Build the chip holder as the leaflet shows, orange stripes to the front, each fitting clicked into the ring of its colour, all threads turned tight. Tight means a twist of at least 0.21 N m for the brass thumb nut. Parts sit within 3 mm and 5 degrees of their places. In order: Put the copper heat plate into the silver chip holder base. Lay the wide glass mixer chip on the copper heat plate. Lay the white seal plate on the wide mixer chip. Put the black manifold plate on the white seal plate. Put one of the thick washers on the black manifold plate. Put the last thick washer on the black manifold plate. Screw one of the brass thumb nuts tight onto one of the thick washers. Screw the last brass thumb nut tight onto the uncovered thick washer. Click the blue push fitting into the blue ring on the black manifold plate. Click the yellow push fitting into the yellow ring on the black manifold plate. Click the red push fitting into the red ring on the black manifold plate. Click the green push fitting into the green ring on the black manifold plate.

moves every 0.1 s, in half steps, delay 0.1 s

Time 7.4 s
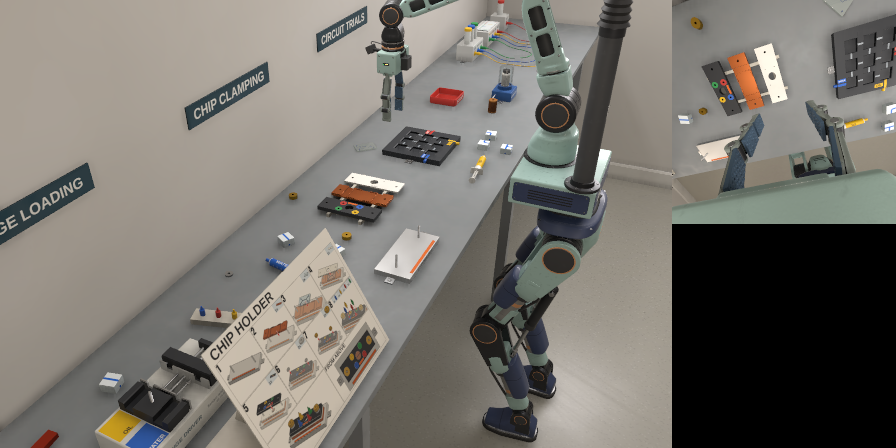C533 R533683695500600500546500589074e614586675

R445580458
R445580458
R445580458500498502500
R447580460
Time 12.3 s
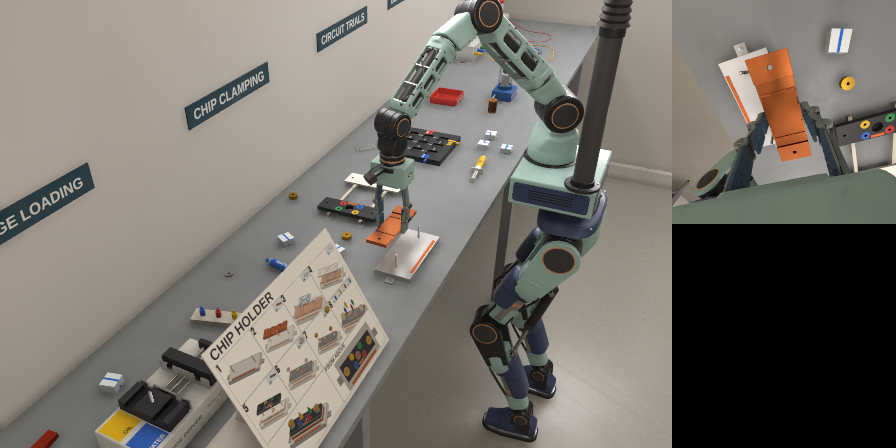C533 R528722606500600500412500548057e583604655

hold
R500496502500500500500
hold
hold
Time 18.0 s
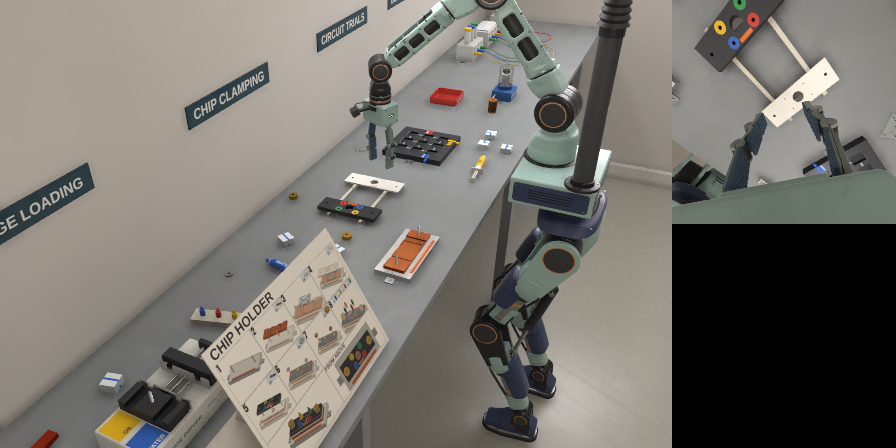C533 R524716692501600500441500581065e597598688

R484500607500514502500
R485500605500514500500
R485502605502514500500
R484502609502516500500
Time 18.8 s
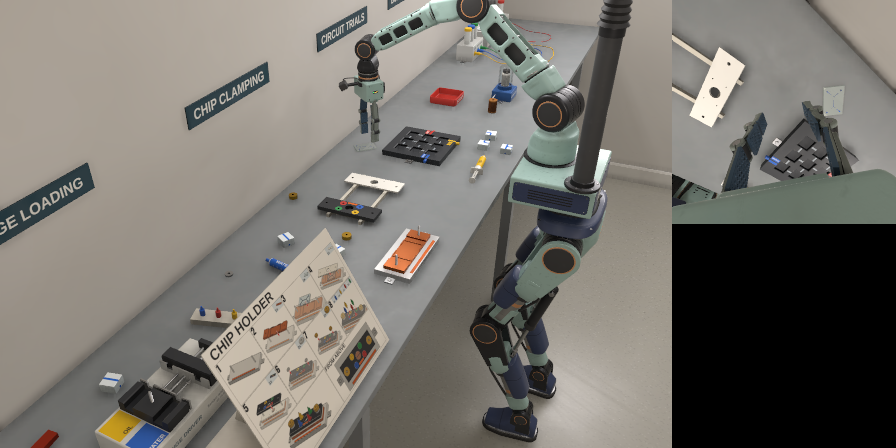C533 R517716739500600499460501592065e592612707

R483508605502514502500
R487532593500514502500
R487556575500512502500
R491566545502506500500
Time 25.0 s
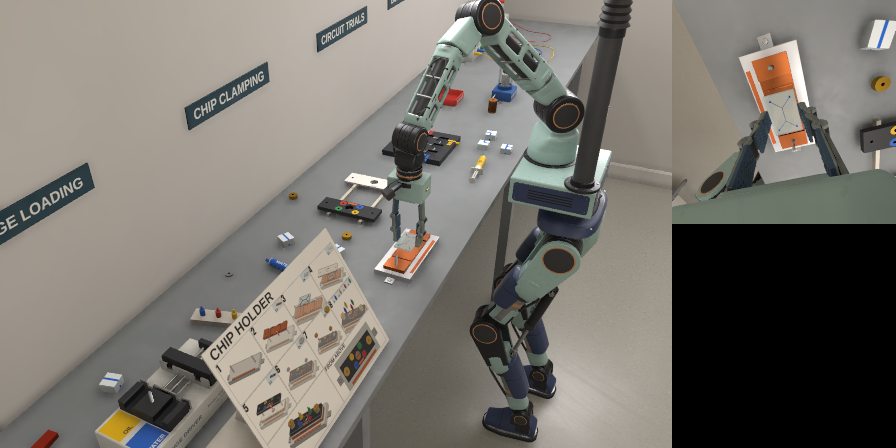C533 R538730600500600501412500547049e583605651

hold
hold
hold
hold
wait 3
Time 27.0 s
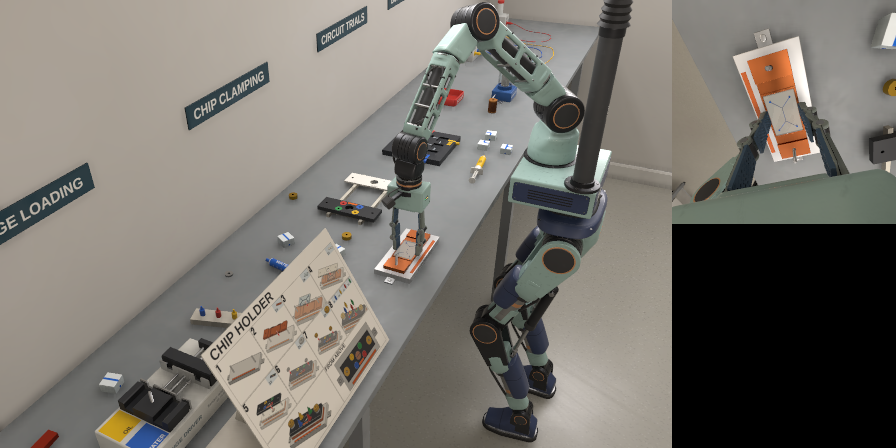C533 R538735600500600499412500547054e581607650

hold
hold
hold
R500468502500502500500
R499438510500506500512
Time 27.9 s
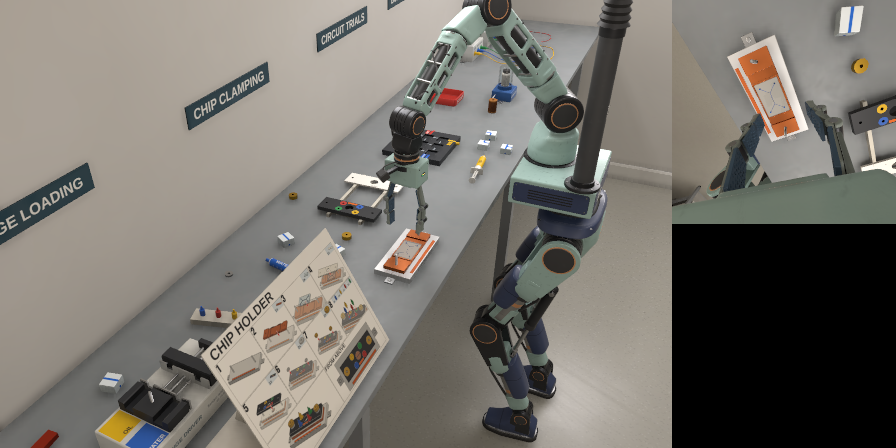C533 R536720609499600499419500559074e588599656

R486500579502536498500
R484500579502536500500
R486500581502538500500
R484500581500538500500
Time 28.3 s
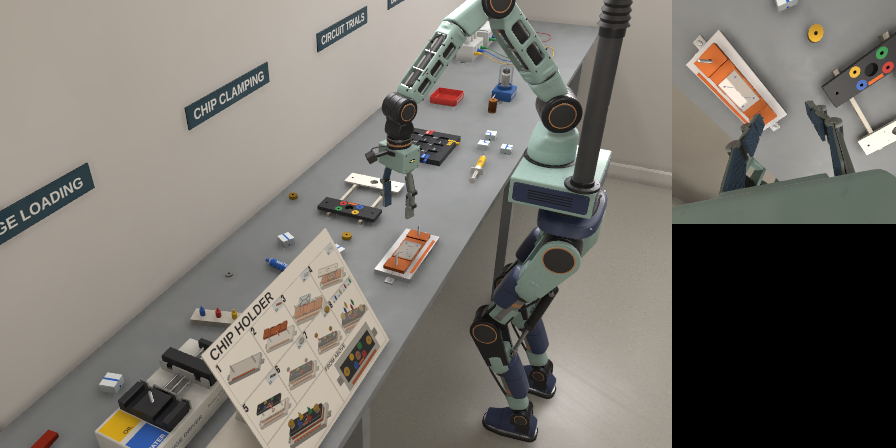C533 R533719624500600499436500577074e592596662

R484500579500536500500
R486500579500536500500
R486502579502536500500
R484502579502536500500
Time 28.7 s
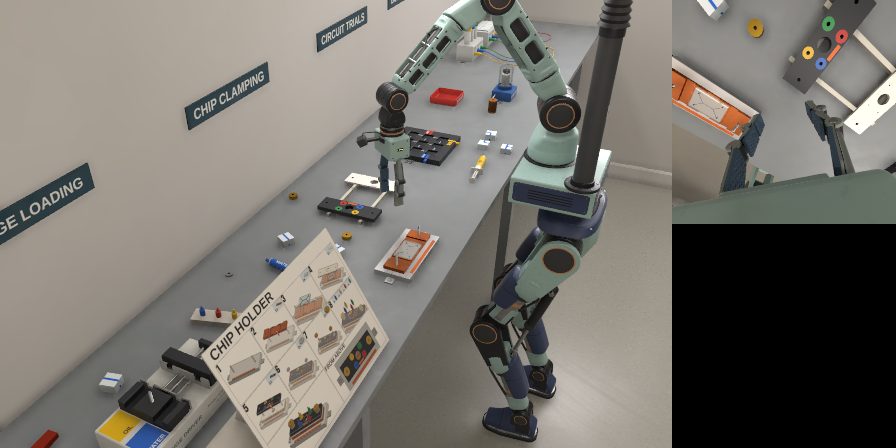C533 R529719644500600499463501593074e594595668

R484500579502536500500
R484500579500538500500
R484500581500538500500
R486500579500536500500
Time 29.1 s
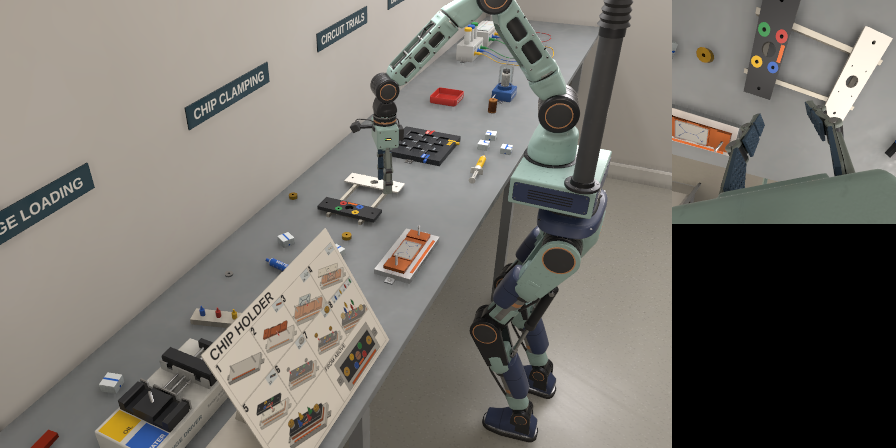C533 R525720661500600499490501600074e594596672

R486500579502536500500
R486500579502536500500
R484500579500536500500
R484502581500538500500
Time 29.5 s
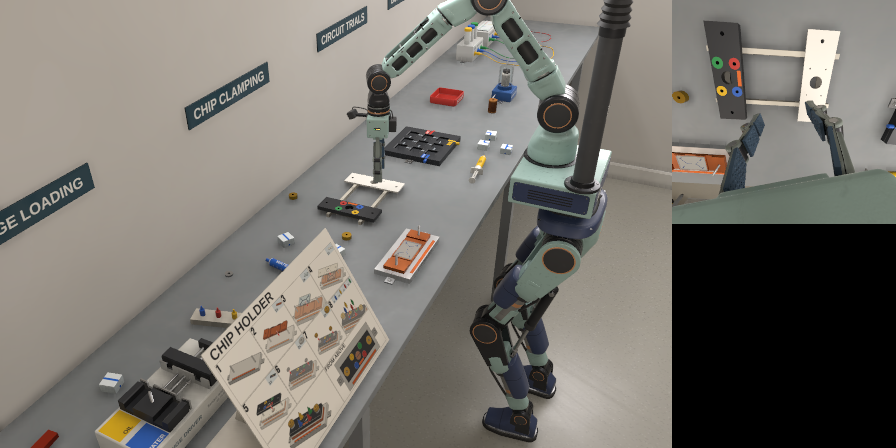C533 R523720676500600500514500599074e593597677

R484512579502536500500
R485524571502532500500
R491540547502522500500
R496548522500510502500
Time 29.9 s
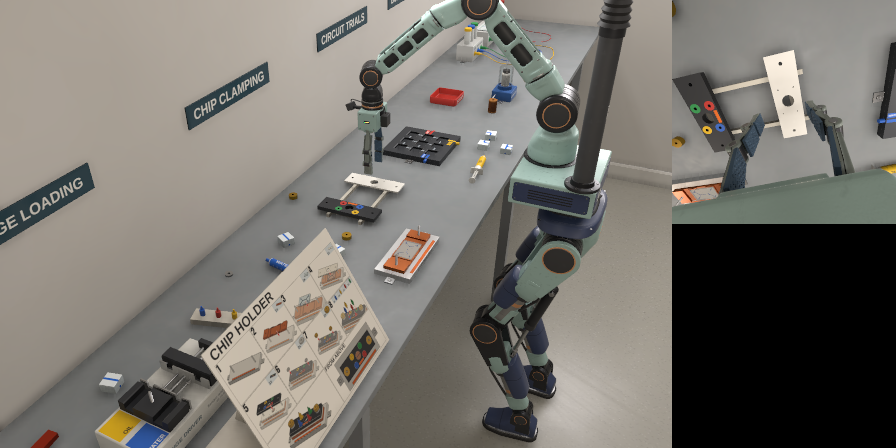C533 R519723695501600500542500591074e589601683

R498532506
hold
R500500498502500500500
R500500498
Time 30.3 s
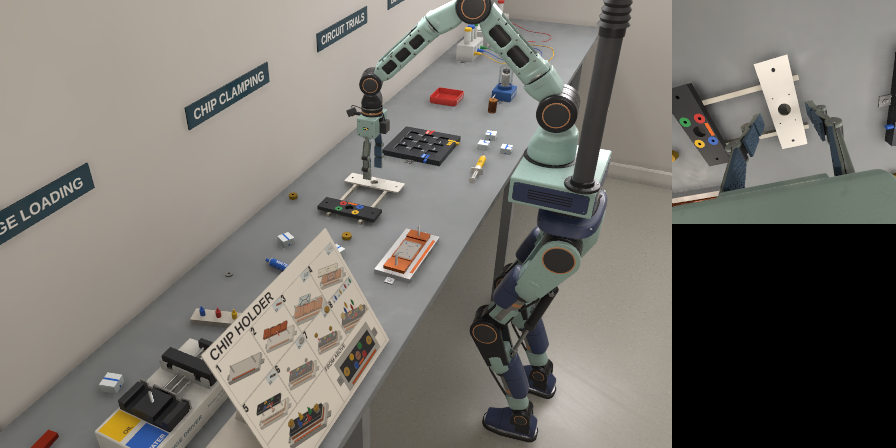C533 R519729697500600500544500590074e587604685

hold
R502502500
R504520498
R506538498
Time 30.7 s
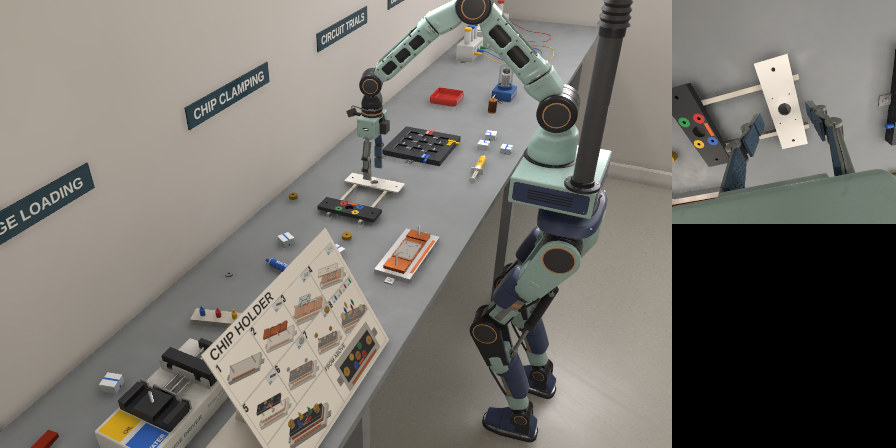C533 R519729696500600500545500590074e586604684

R504542498500502500500
R502534500
R502520500
hold
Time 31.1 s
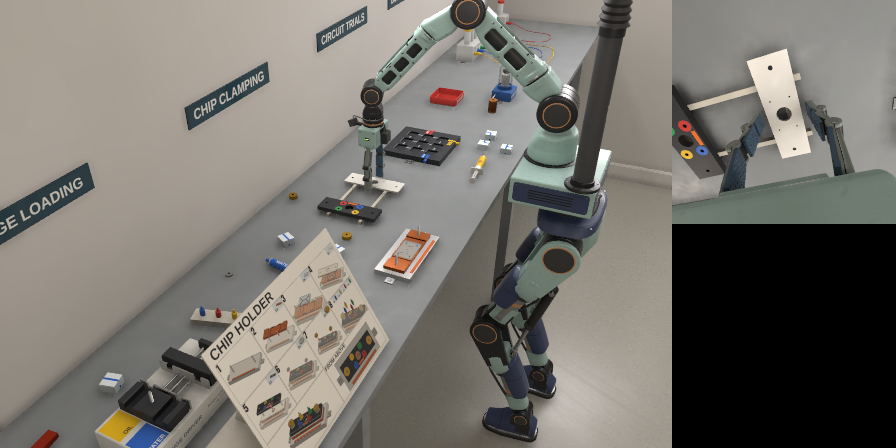C533 R520738696500600500545500589074e583607685

hold
R498498498500500500476
hold
R500500500
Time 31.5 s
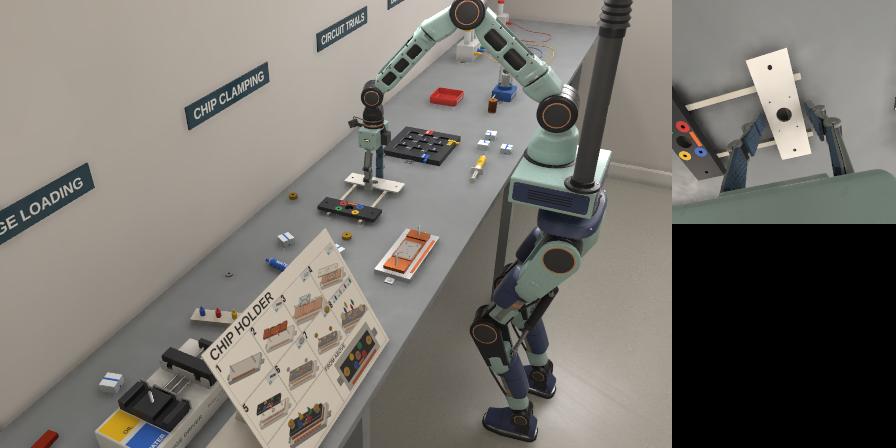C533 R520738696500600500545500589067e583608685

hold
hold
hold
hold
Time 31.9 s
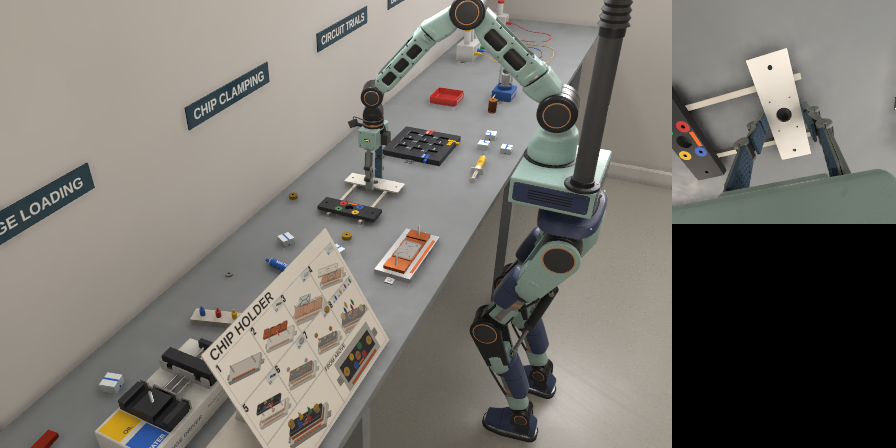C533 R520738696500600500545500589057e583608685

R500500500500500500504
hold
hold
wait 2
R500468498500498500500
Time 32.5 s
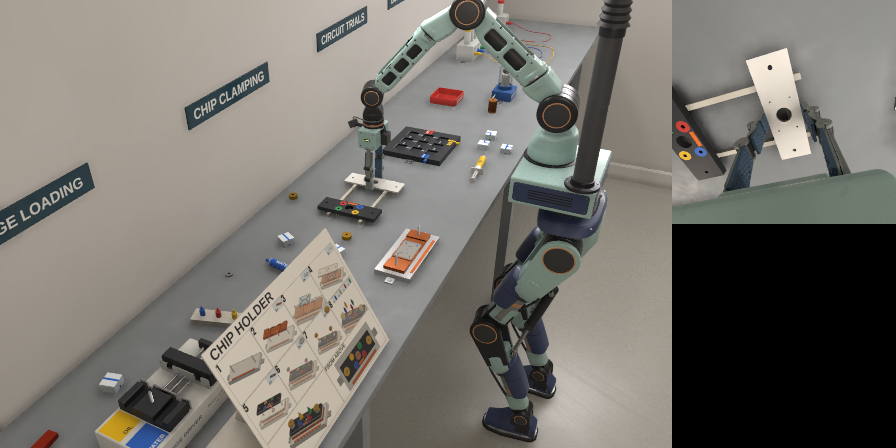C533 R520738696500600500545500589057e583608685

R501436492500496500500
R504418470500486500500
R504424446500474500500
R506448421500460500500
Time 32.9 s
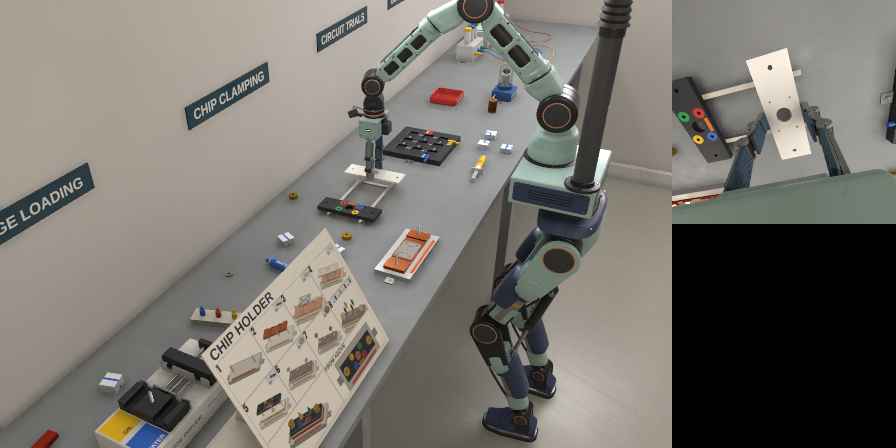C533 R520727693500600500541500591057e588602682

R509476405500452498500
R511494397500450498500
R510498393498448500500
R511498395498450500500
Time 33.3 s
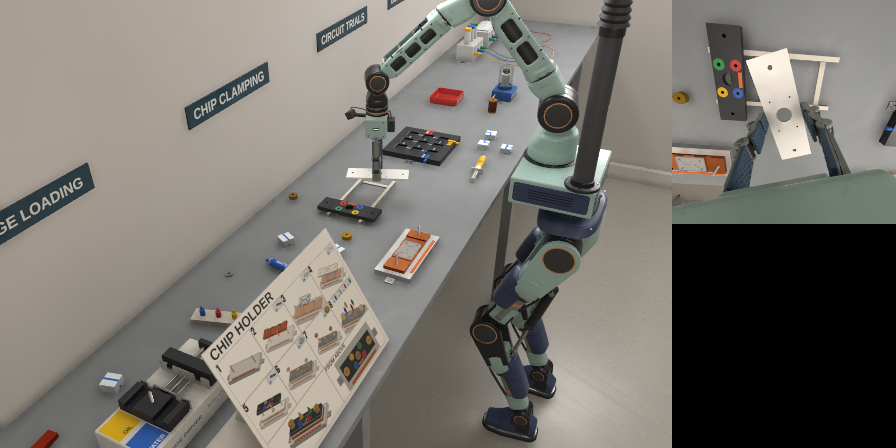C533 R522719674500600501508499600057e592597676

R511498395498448500500
R509500395498448500500e490504479
R508500393500448500500e488506479
R508500393500450500500
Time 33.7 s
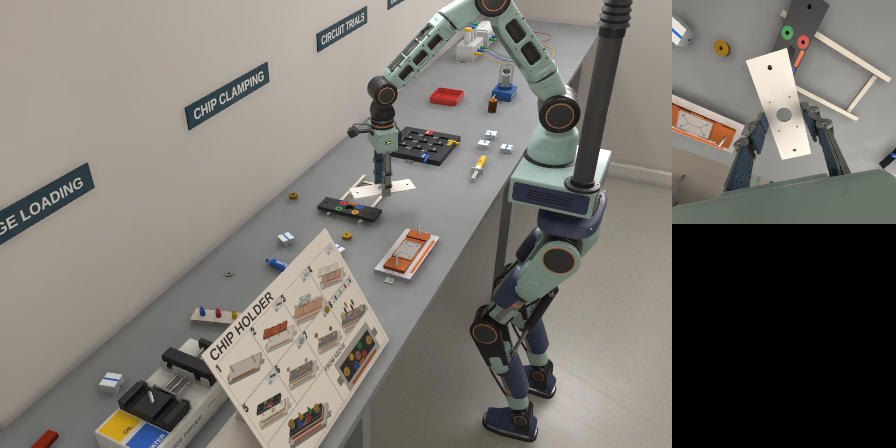C533 R524719653500600500474500597057e592597670

R511500395498450500500
R511500397498450500500
R509498397498448500500
R508500393500448500500
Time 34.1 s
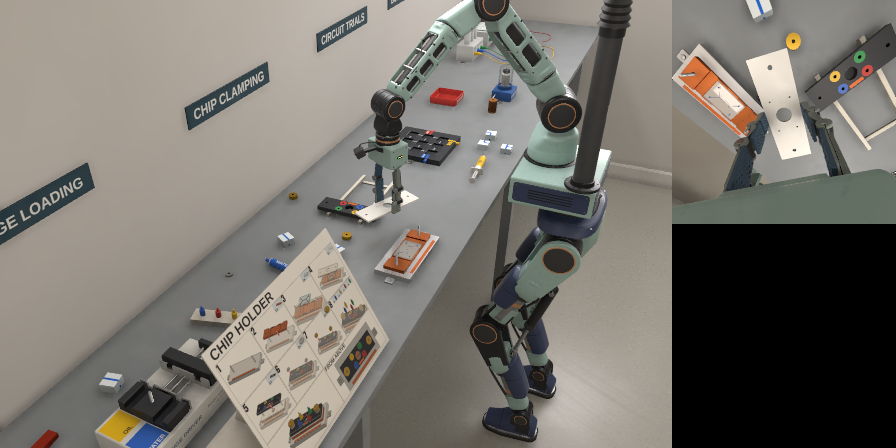C533 R526719628500600500436500577057e589599664

R509504399500452500500
R507520425498464500500
R505532460498480500500
R501524486498492500500
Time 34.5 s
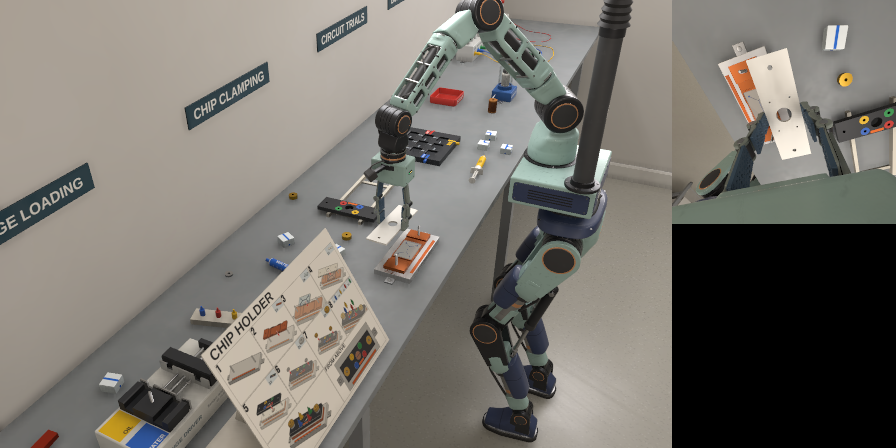C533 R528720608500600500415500552057e583604656

hold
hold
hold
R500500500
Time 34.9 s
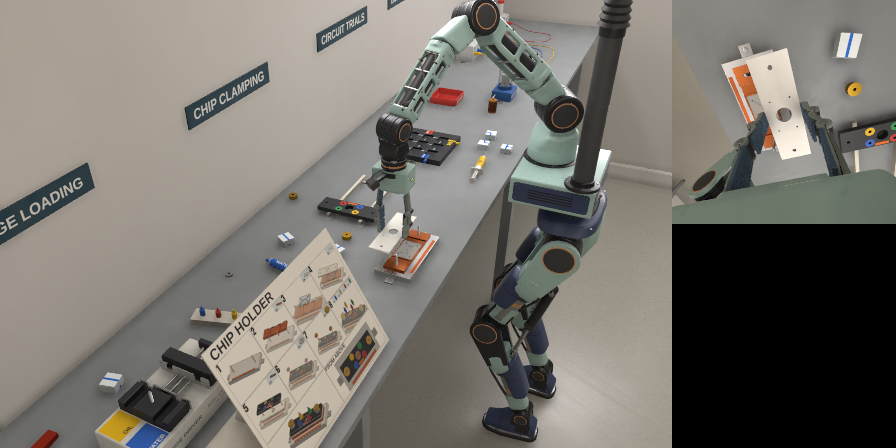C533 R528724605500600500412500547057e582605655

hold
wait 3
R517500491
R533502482502500500500
R539502479
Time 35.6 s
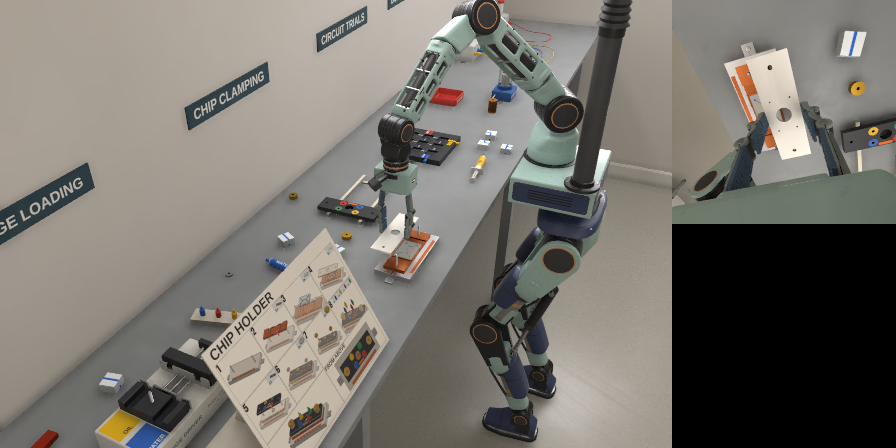C533 R531725604500600500412500547057e582605655

R533502484
R523500488
R515500491500500498500
R508504495
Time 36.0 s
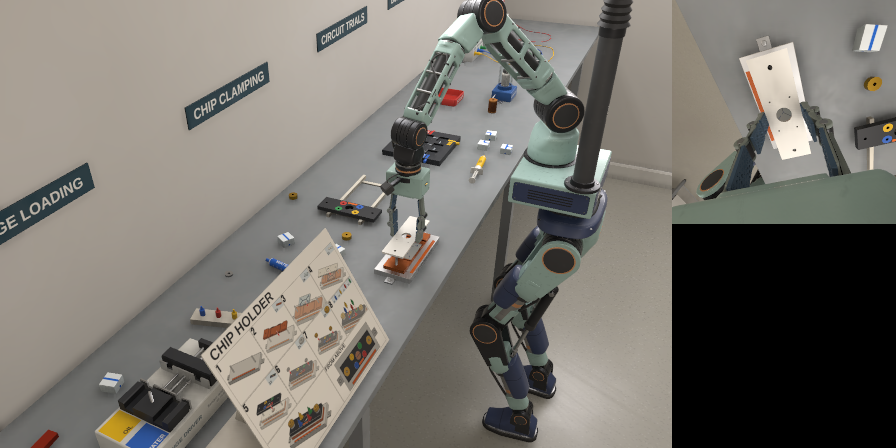C533 R537725601500600501412499547057e585603652

R504506498
R500506500
R500508500
R500510500
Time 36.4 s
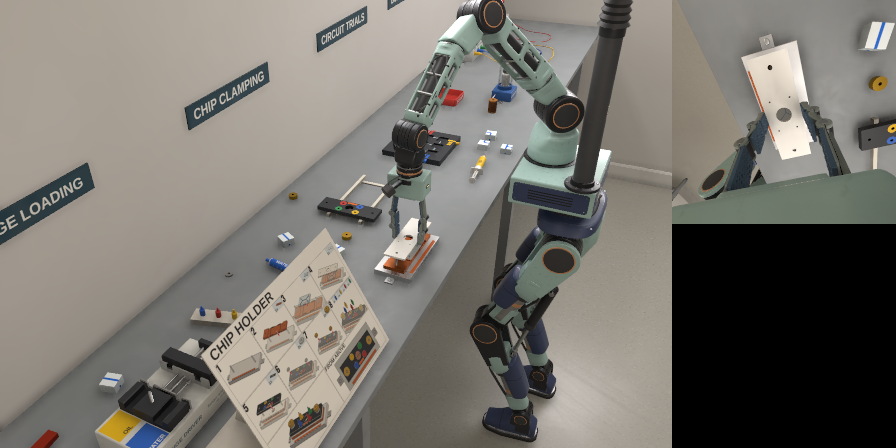C533 R538726600501600501412500547057e584603652

R500512500
hold
hold
hold
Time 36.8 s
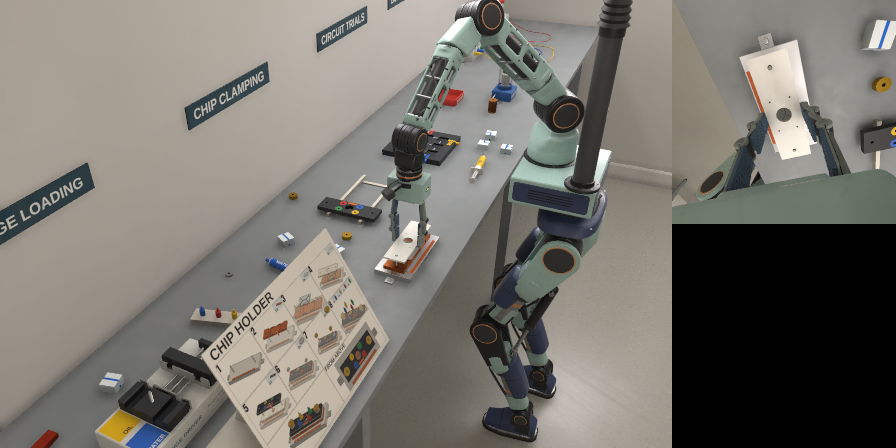C533 R538728600501600501412500547057e583604651

R500518500
R500534500
R500532500
R500518500
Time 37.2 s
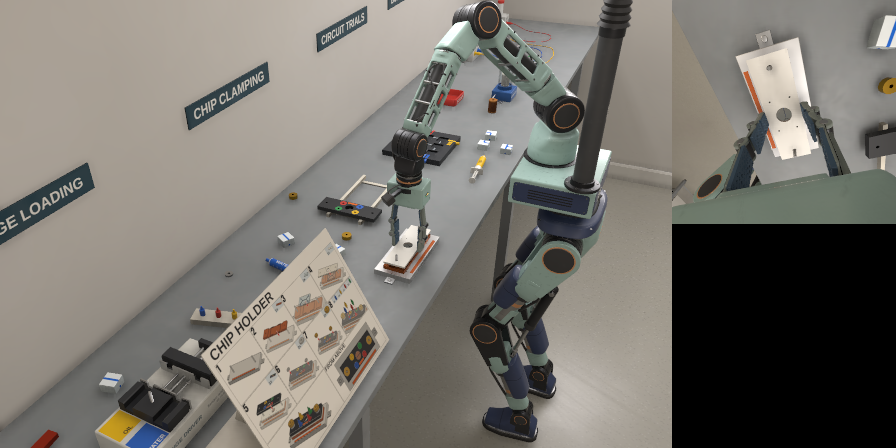C533 R538733600501600501412500547057e582606650

hold
hold
R500502500
hold
R500504500500500500511
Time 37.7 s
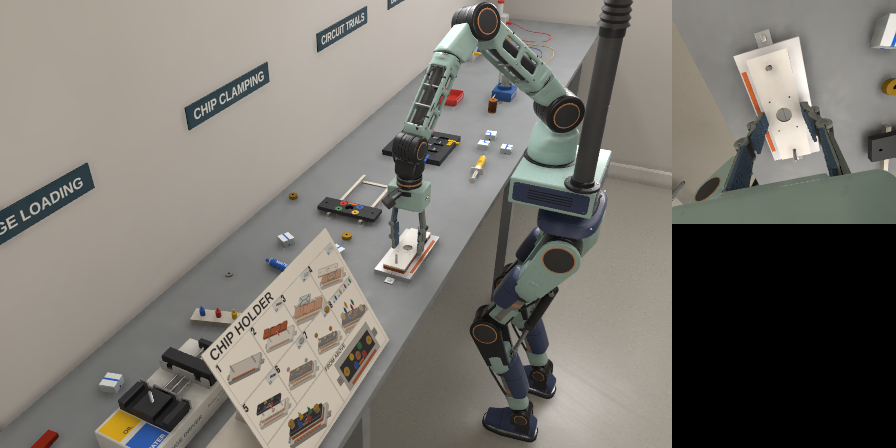C533 R538734600500600500412500547057e581607650

hold
hold
hold
R500498500
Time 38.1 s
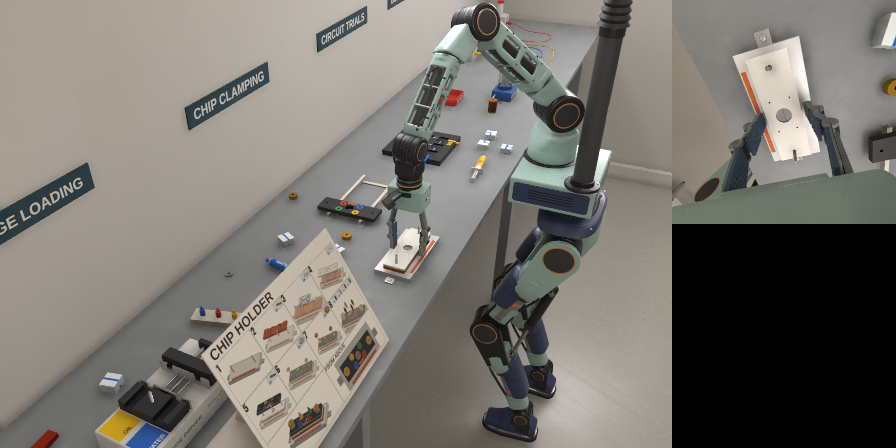C533 R538735600500600501412500547068e581607649

hold
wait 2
R498468504500498500500
R495438510500492500506
R480428529500476500500
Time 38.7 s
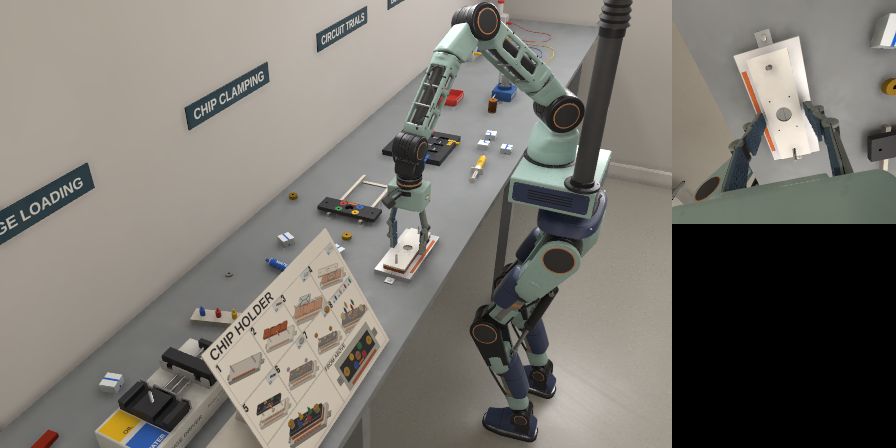C533 R538732600500600500411500546068e582606650

R465438549500460498500
R455462565500448498500
R451486572500442498500
R449500572500440500500
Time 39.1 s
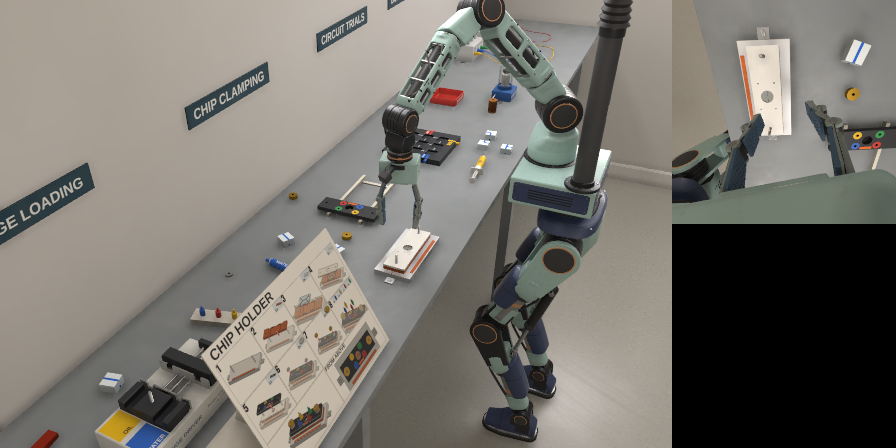C533 R531719610500600500402500521074e585602660

R447502572500440500500
R449502574500440500500
R449502572500438500500
R451500572500440500500
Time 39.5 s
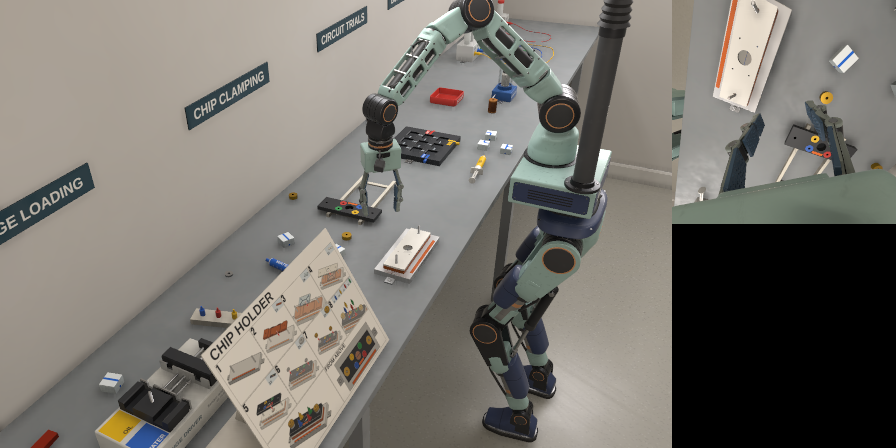C533 R520719626500600500403500476074e581606671

R451500572500440500500
R449500572500440500500
R449502572500440500500
R449508572500440502500
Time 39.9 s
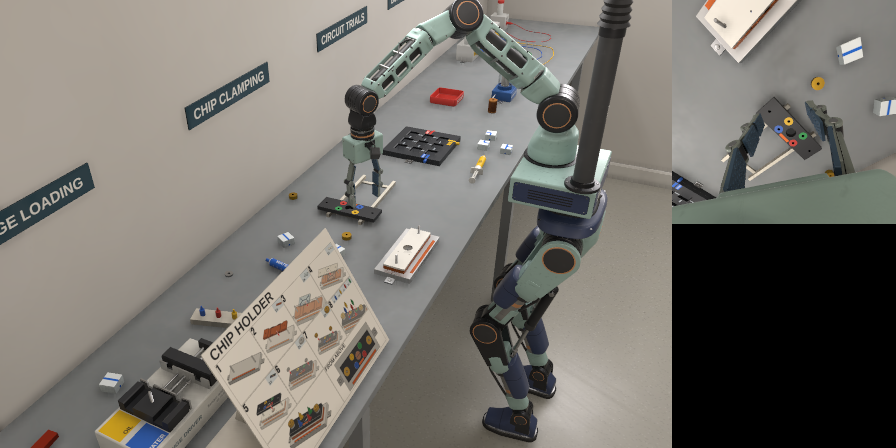C533 R509719641501600500423501436074e577613682

R455518567500444502500e483544545
R469534544500462500500
R485546521500482500500
R496532504
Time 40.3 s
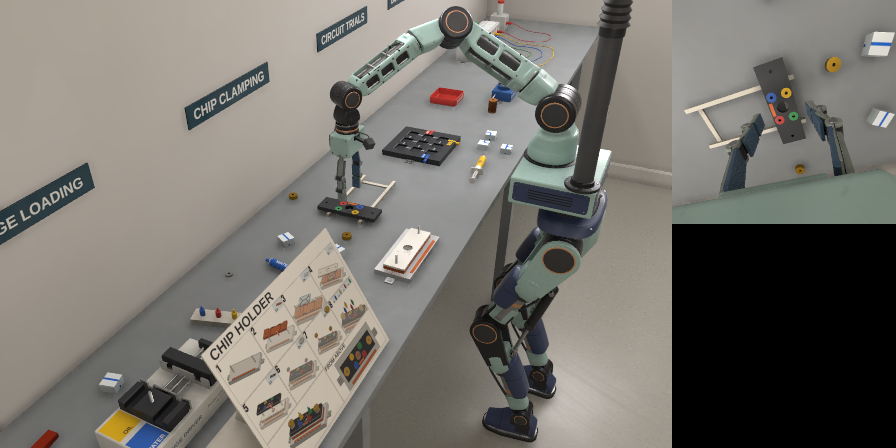C533 R500723655501600500453500412074e573622691

R500512500
R500500500
hold
R500502500
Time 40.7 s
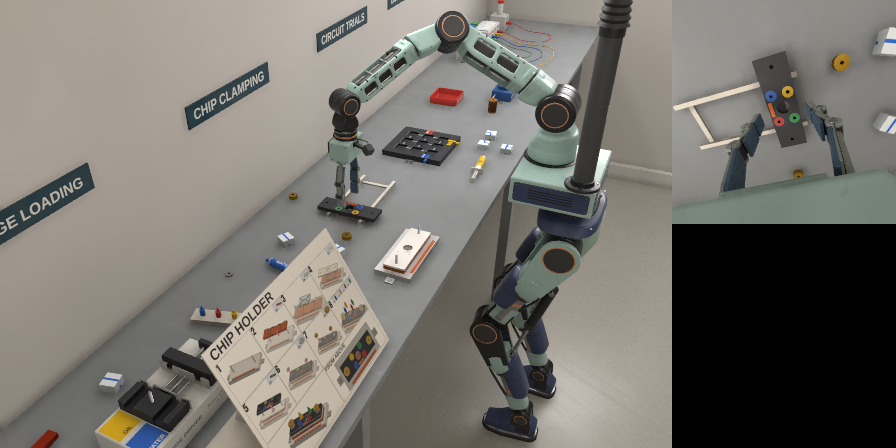C533 R499728655500600500455500411074e572624691

R502522500
R502544500
R502548500498498500500
R500538502
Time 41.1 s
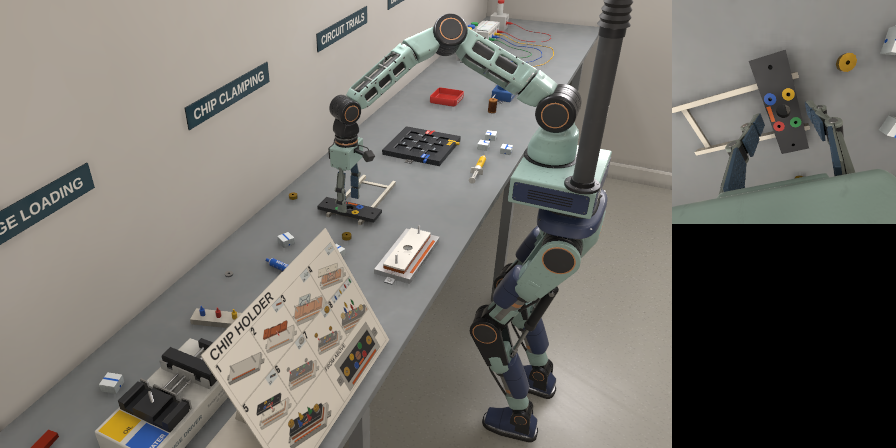C533 R499734655500600500455500411074e571626691

R500520502500500500500
hold
R500500500
R500500502500500500474
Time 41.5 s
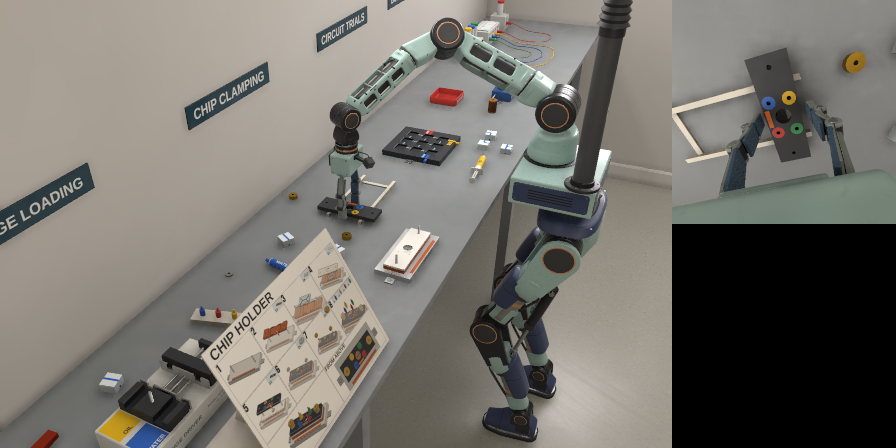C533 R499738656500600500455500411074e570629692

hold
hold
hold
hold
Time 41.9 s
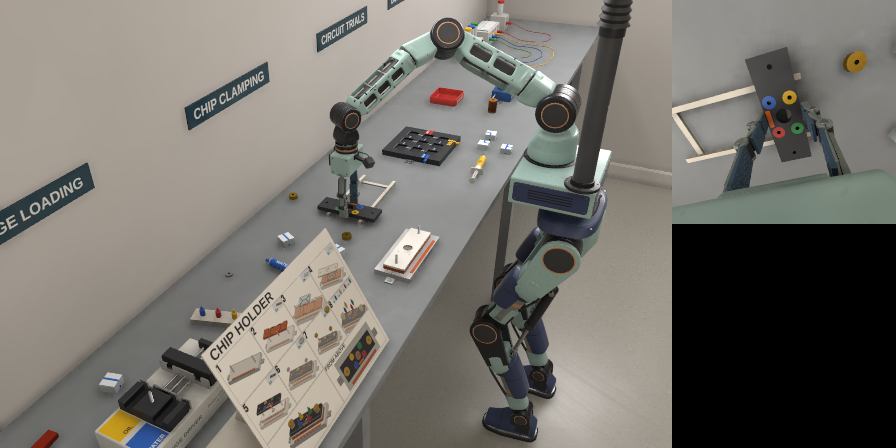C533 R499738656500600500455500411058e570629692

hold
hold
hold
R502468498
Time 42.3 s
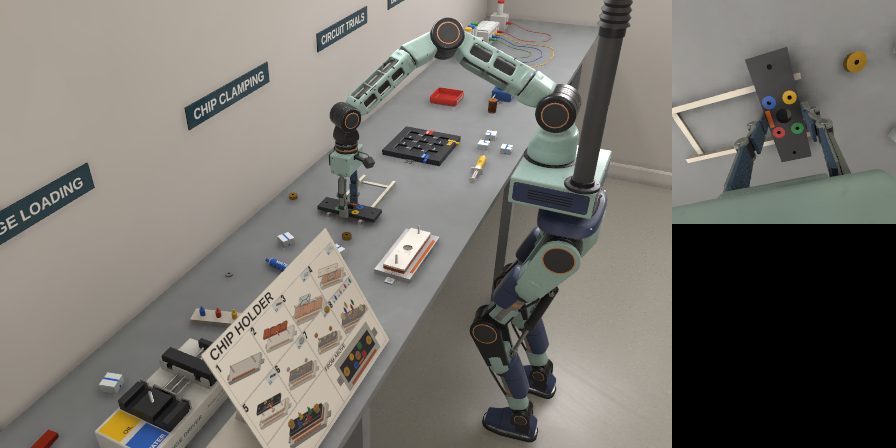C533 R500738656500600500455500411057e570629692

R504436494500506500500
R511414479500520502500
R521420462500534500500
R530448446502546498500
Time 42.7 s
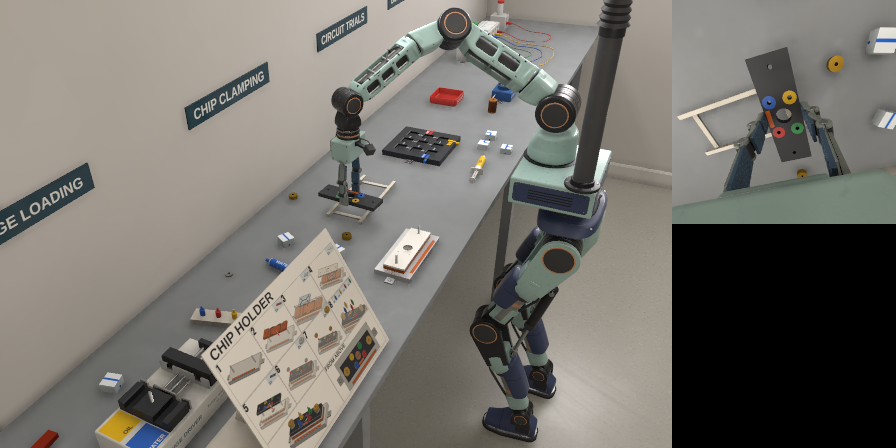C533 R501724653499600499446499416057e573622690

R536476437502556498500
R538494435500560500500
R538498435500558500500
R538498435500558500500
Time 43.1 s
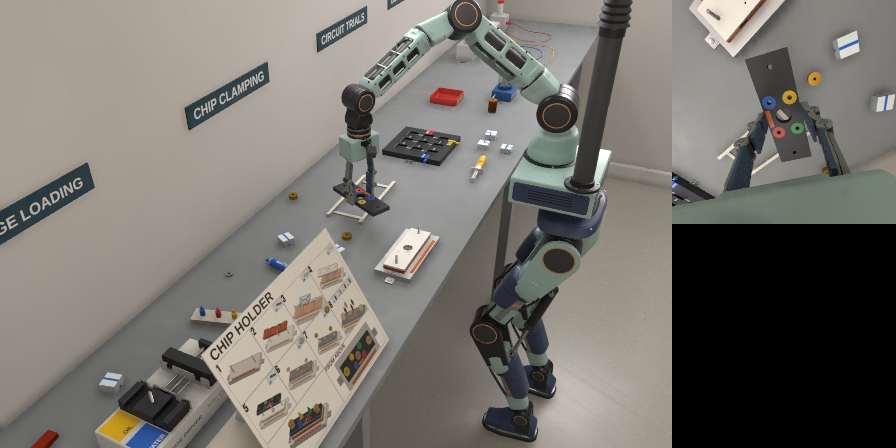C533 R509719639500600500417500445057e577613682

R537498433500560500500
R539498435500560500500
R538500435500560500500
R537500433500560500500
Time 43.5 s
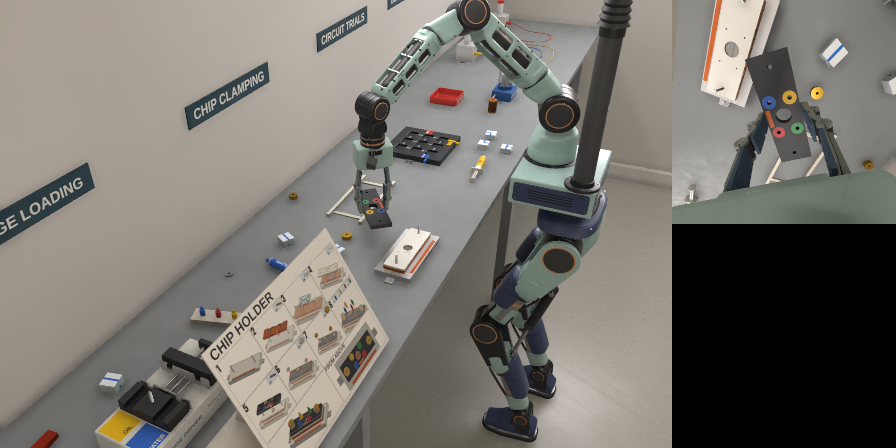C533 R517719625500600500401500486057e580608671

R537498433500560500500
R537498435500558500500
R536500439500556500500
R527514452498544500500
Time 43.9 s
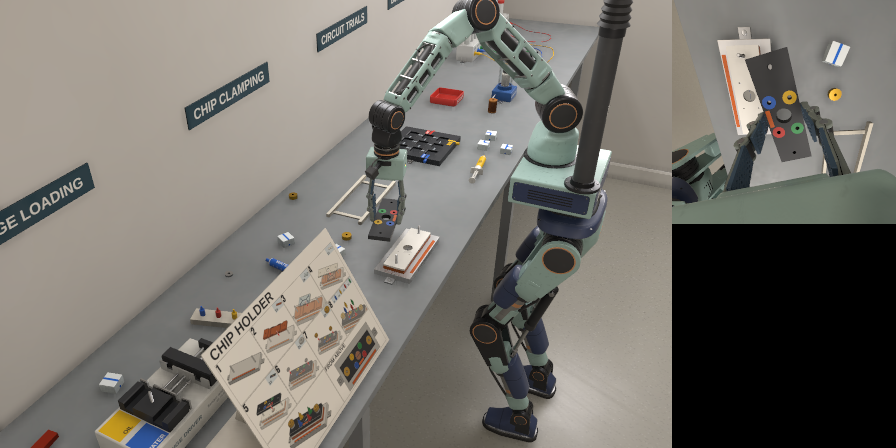C533 R525719611500600500405499530057e583604660

R518524469498528500500
R507518487
R502504498500504498500
hold
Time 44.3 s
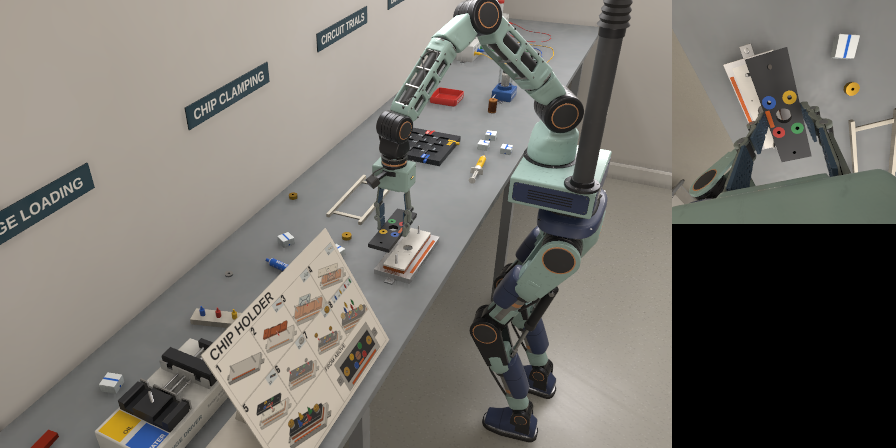C533 R528723605500600500412500547057e583604654

R500500500500500500500
hold
hold
hold
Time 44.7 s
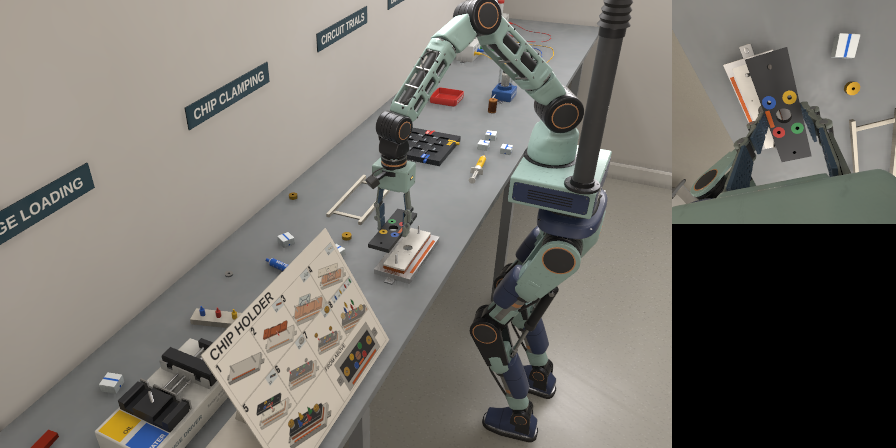C533 R528723605500600500412500547057e583605654

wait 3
R518500493e504496504
R533502484
R539504481
R535504481
